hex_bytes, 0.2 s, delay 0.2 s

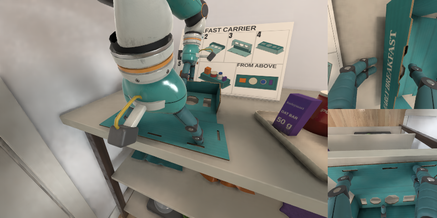R -2 151 190, 11 91 40, -94 -3 33, 126, tips 0 -76 145, 12 75 146, -12 74 147. L 83 130 408, -7 99 -16, -34 -17 -92, 71, tips 0 68 146, 12 -20 147, -12 -20 147. Base. Head 20 28. Camera 169, 0 47 88, 100 0 0

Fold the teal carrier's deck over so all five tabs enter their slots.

8008008008008008000DD8008008008007F380980080080080285D8608008008006FC800800800800800800800800800800800800800800
